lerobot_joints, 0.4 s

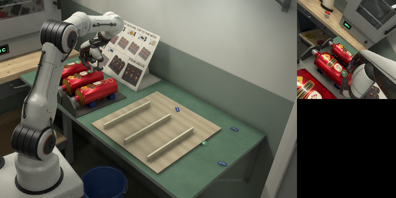R joints -32 25 83 12 77 -106, 512 416 110, 2 -9 -100, -23 97 -9, 15, tips 24 41 155, 24 92 157, 9 62 105, -14 58 93, -30 55 84. Torso joints 467. Base. Camera -223 -925 949, 53 64 -55, 80 -60 7
{"j1.pos": -32.0, "j2.pos": 25.0, "j3.pos": 82.8, "j4.pos": 12.0, "j5.pos": 77.0, "j6.pos": -105.6, "grip.pos": 11, "thumb_x.pos": 24.0, "thumb_y.pos": 40.6, "thumb_z.pos": 154.7, "index_x.pos": 24.5, "index_y.pos": 92.3, "index_z.pos": 156.8, "middle_x.pos": 9.1, "middle_y.pos": 61.6, "middle_z.pos": 104.6, "ring_x.pos": -14.2, "ring_y.pos": 57.5, "ring_z.pos": 93.1, "little_x.pos": -30.4, "little_y.pos": 55.4, "little_z.pos": 84.0, "t1.pos": 466.6, "forward.pos": 0.0, "left.pos": 0.0, "turn_left.pos": 0.0}

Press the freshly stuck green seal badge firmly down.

{"j1.pos": -33.7, "j2.pos": 25.4, "j3.pos": 80.2, "j4.pos": 0.2, "j5.pos": 80.1, "j6.pos": -100.0, "grip.pos": 11, "thumb_x.pos": 24.1, "thumb_y.pos": 40.1, "thumb_z.pos": 154.8, "index_x.pos": 24.4, "index_y.pos": 92.4, "index_z.pos": 156.7, "middle_x.pos": 8.3, "middle_y.pos": 61.6, "middle_z.pos": 105.5, "ring_x.pos": -14.3, "ring_y.pos": 57.5, "ring_z.pos": 93.4, "little_x.pos": -29.9, "little_y.pos": 55.4, "little_z.pos": 83.7, "t1.pos": 466.6, "forward.pos": -0.1, "left.pos": 0.1, "turn_left.pos": 0.0}
